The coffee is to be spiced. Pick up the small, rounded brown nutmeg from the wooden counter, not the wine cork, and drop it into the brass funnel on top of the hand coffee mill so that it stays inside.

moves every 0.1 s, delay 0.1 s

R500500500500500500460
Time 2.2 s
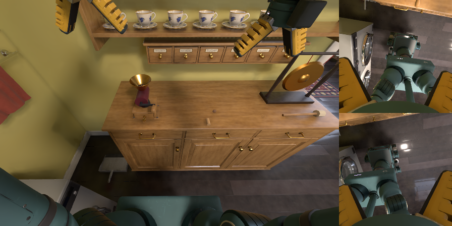C548 R559535330500600500600500501087e575514252 L459525337500600500600500501087e436514265

R501504503500500500460
R502510507501500500460
R504519512501501500461
R505528518502501500500
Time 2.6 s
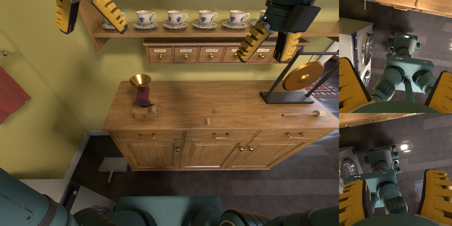C548 R560538332500600501600500501055e575514252 L459525337500600500600500501087e436514265

R507536523503502500500
R508540526503502500500
R508542527504502499500
R508542528505503499500
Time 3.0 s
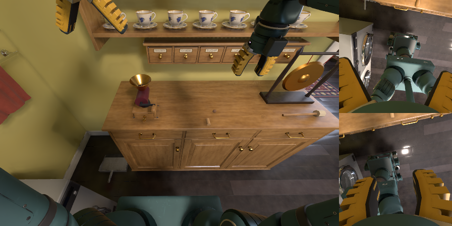C548 R563554342500600504600500498047e576515257 L459525337500600500600500501087e436514265

R508543528506503500500
R509544528506503500500
R508544527506503499500
R508543527506503499500
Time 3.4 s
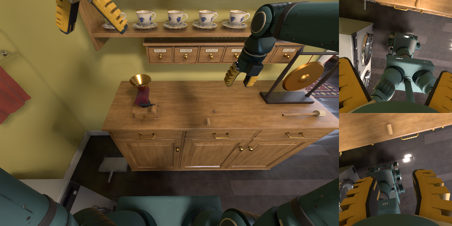C548 R566573355501599512600499494047e578517264 L459525337500600500600500501087e436514265

R508544527506504500500
R508544528506504500500
R508544527506503499500
R507544526506503499500
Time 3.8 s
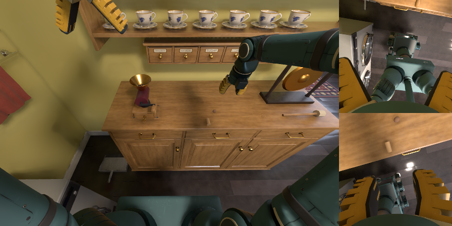C548 R570593367503598519599499489047e580521275 L459525337500600500600500501087e436514265

R507545526506503499500
R507544526506503500500
R508544526505503500500
R508545526505503499500
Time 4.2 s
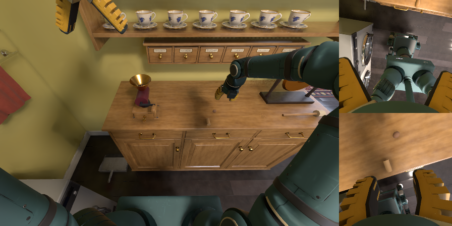C548 R573613378505596527599500484047e581528288 L459525337500600500600500501087e436514265

R507544525505503499500
R506545524504502500500e502526530
R505543522503501500500e502527528
R506540520e500526526
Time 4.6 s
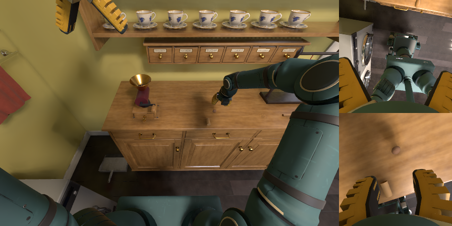C548 R576632388506595532598500481047e582538301 L459525337500600500600500501087e436514265

R504533516502501499500e499522521
R503528512e499520517
R502520509e499515512
R502515506e499511509
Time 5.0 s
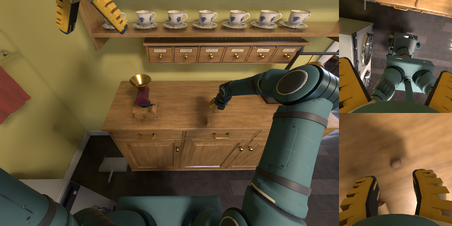C548 R577646395507594533598500480047e582548311 L459525337500600500600500501087e436514265

R501508503
R500503501
hold
hold
R500501501
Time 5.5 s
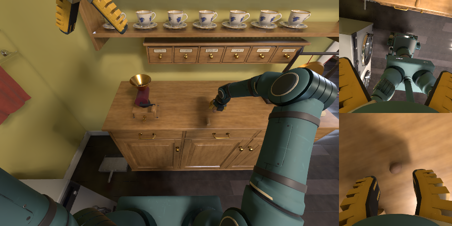C548 R578649396507594534598500480047e581552314 L459526337500600500600500501087e436514265

R501506503
R502511505
R502516507
R502519508
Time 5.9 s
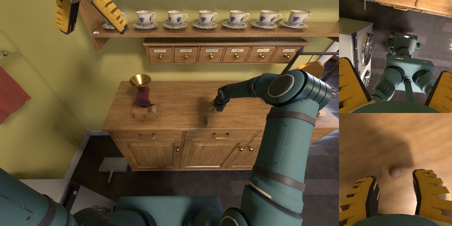C548 R578653398507594533598500480047e581554315 L459526337500600500600500501087e436514265

R501517507
R501513505
R500509503
R501505502500500500462
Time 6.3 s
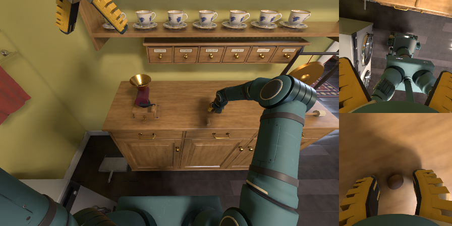C548 R579660400507594533598500480047e581560319 L459526337500600500600500501087e436514265

R500503501
hold
hold
R500500500
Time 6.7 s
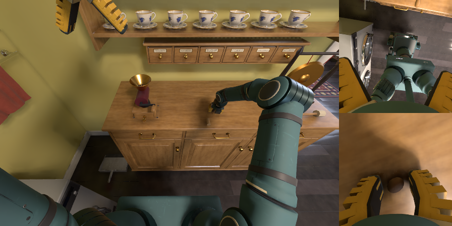C548 R579661401507594533598500480027e581561320 L459526337500600500600500501087e436514265

hold
hold
hold
R500501500500500500494
hold
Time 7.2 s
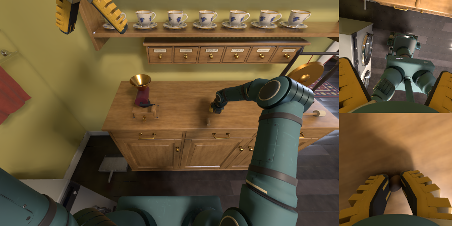C548 R579661401507594533598500480016e581561320 L459526337500600500600500501087e436514265

hold
R500493500
R500485500500500500504
R498474501
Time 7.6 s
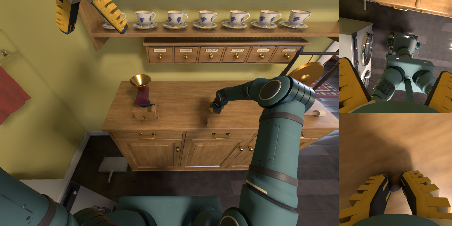C548 R579659401507594533598500480015e581560319 L459526337500600500600500501087e436514265

R495465500
R492456500500498501500
R489451500500495501500
R485450500500493500500
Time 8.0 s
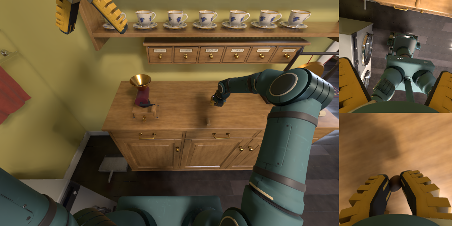C548 R576642401506594534598500482015e581552314 L459526337500600500600500501087e436514265

R480452500501492500500
R476453500501491500500
R473455500501490500500
R469458500501489501500
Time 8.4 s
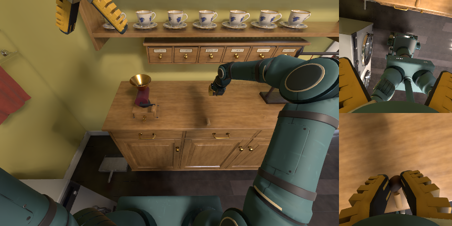C548 R567621401501593536600500495015e580543307 L459526337500600500600500501087e436514265

R466459500501488501500e496491492
R462462500501488500500
R459465500501488500500
R457469499501488501500
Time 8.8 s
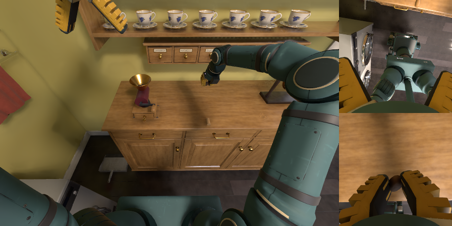C548 R551603400495593537599501513015e577538304 L459525337500600500600500501087e436514265

R454471499501487501500
R454476500501487500500
R452480500501487500500
R450483499501487501500
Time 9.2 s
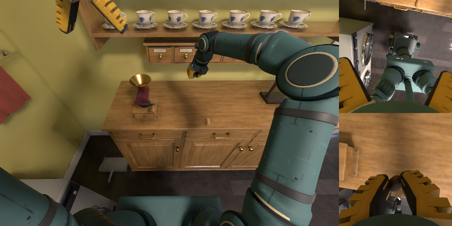C548 R531591400487592536595501532015e571536304 L459525337500600500600500501087e436514265

R449485499501488501500
R449489499502488500500
R447492499502488500500
R448496500501490501500
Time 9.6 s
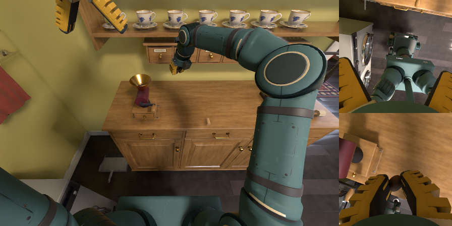C548 R508585399480591535587500550015e562537309 L459525337500600500600500501087e436514265

R447499500501490501500e475512515
R446503499501491501500e472514515
R449507499501493500500e470514513
R452510499501494500500
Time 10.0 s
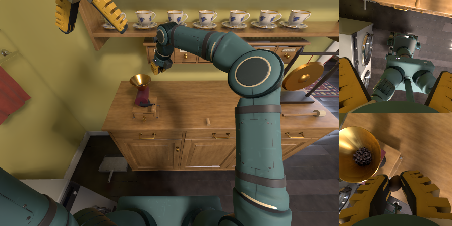C548 R485585399474591532579501561015e550542315 L459525337500600500600500501087e436514265

R458512500501496500500
R465514501
R471516501
R478517501
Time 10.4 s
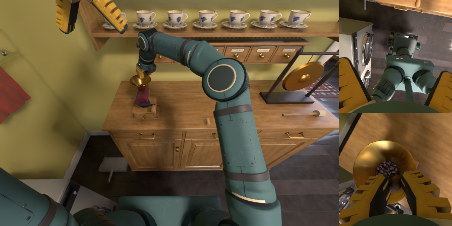C548 R468591399473591532576500565015e537548319 L459525337500600500600500501087e436514265

R485516501
R492513500
R497509500
R499505500
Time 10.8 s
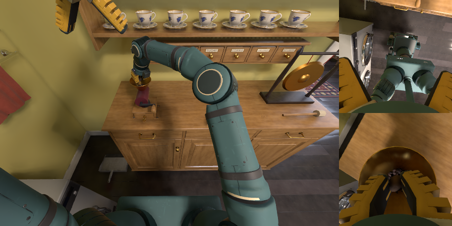C548 R462597399473591532576500565015e532552320 L459525337500600500600500501087e436514265

hold
R500501500
hold
R500500500500499500520
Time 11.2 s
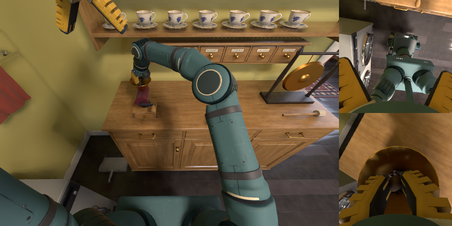C548 R462598399473591532576500565015e532552321 L459525337500600500600500501087e436514265

hold
hold
hold
R501499500
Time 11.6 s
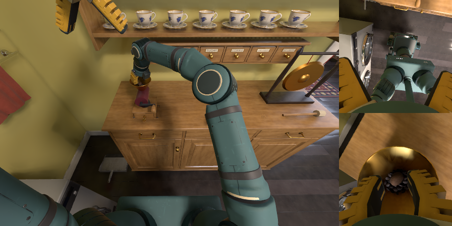C548 R462598399472591532575500566034e532552321 L459525337500600500600500501087e436514265

R502494499
R503487498
R507479495
R512473493500500500540
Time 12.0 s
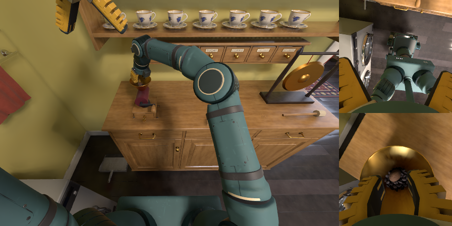C548 R463595399472591532575500566034e532551320 L459525337500600500600500501087e436514265

R521468490500500500540
R528467489500500500540
R532471488500500500540
R533477488499500500540
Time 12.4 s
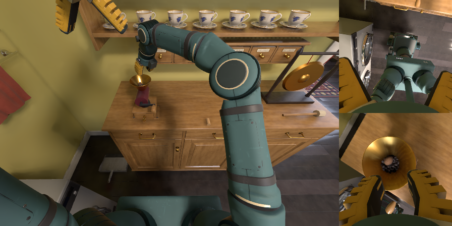C548 R473581394472590532575500566043e540543315 L459525337500600500600500501087e436514265

R530483490499500500532
R526488492
R518493494
R512496496
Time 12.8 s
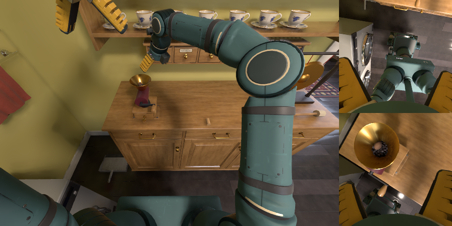C548 R485574390472591532576500566087e551536309 L459525337500600500600500501087e436514265

R506498499
hold
hold
hold
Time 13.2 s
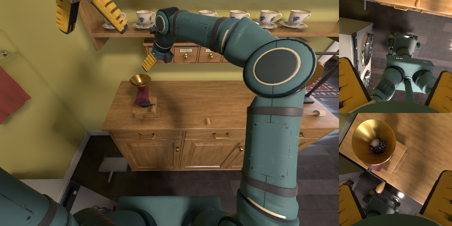C548 R488573389472591532575500566087e553535307 L459525337500600500600500501087e436514265

R500500500
hold
hold
hold
